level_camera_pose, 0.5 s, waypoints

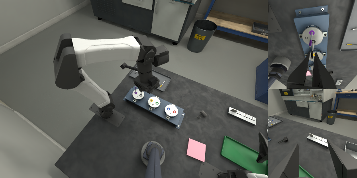R 542 505 125, -5 27 96, 99 -14 9, 75. L 38 518 348, 16 97 -19, 75 1 66, 14. Camera 633, 0 83 56, 100 0 0
R636626281495527596599486509075 L510630337516597481575501566014

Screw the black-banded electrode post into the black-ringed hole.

L510630337524597505479500598014
